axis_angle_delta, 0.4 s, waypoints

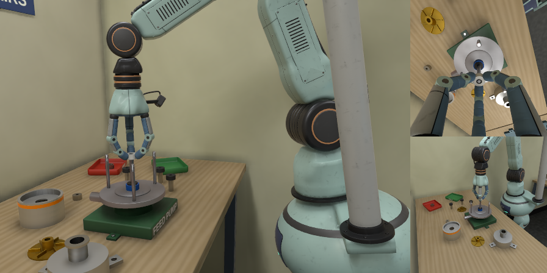R 379 149 168, 0 0 -100, -50 87 0, 17, tips 0 -15 146, 15 9 146, -14 9 146. Base. Camera 26 799 356, 25 -95 -20, -97 -26 0

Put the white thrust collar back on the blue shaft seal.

position: 0.0 0.0 -3.5; gripper: 0.2; thumb: 0.0 1.4 -0.7; index: -1.9 -1.0 -1.0; middle: 1.9 -1.1 -1.2
base: 0.0 0.0 0.0
